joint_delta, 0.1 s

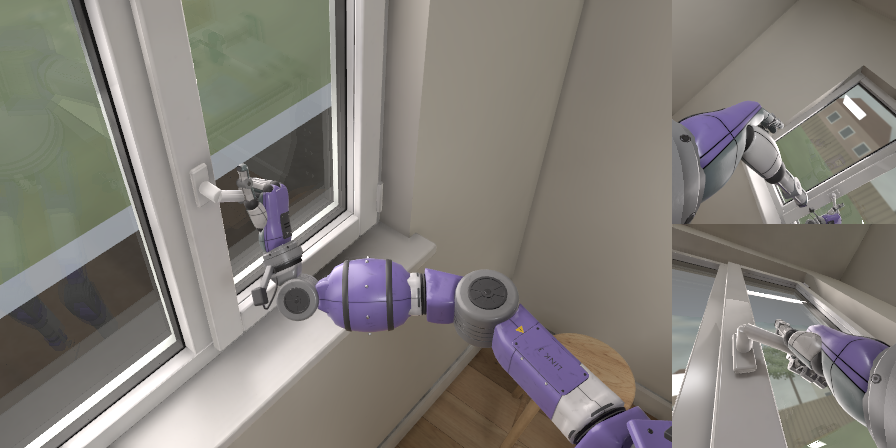R joints 121 67 -107 62 137 69 -16, 585 -657 1381, 79 -56 24, -48 -32 82, 0, tips 64 96 78, 23 41 59, 5 43 53, -12 42 51. L joints 126 56 -24 132 -97 83 -41, 309 104 1527, 34 -94 -3, -94 -34 -2, 96, tips 15 12 123, 21 -106 124, 4 -106 125, -13 -107 122. Torso joints 472. Camera 442 152 2055, -3 -72 -70, -100 6 -2

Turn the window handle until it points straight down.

R450420524431567579561500t501499501i500500499m500502500r500500497 L500495495494494499496500 T499
